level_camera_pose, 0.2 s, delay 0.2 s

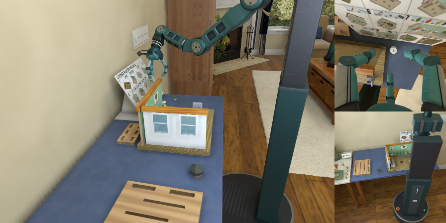R -91 410 1333, -5 100 -5, 58 7 81, 75, tips 0 -46 153, 40 23 152, -40 23 152. Base. Camera 631, -2 44 90, 100 5 0
R477603583495600495558507581075t500500500i500500500m500500500 B500500500

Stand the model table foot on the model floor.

R477606583495600495558507581075i499500500
